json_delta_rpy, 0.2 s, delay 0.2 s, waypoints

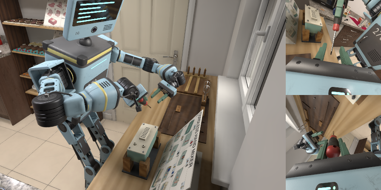R 434 -98 226, 13 70 -71, -63 -49 -60, 33. L 476 24 183, -46 -81 -35, -88 40 24, 42. Base. Camera 714 -910 760, -28 82 -50, 94 33 2

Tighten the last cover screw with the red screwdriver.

{"right": {"position": {"x": 1.3, "y": -3.8, "z": 6.0}, "rotation": {"roll": -5.1, "pitch": -8.6, "yaw": 11.1}, "grip": 0.00}, "left": {"position": {"x": 0.2, "y": 0.2, "z": -0.8}, "rotation": {"roll": 0.0, "pitch": 0.1, "yaw": 0.0}}, "base": {"forward": 0.0, "left": -0.1, "turn_left": 0.0}}
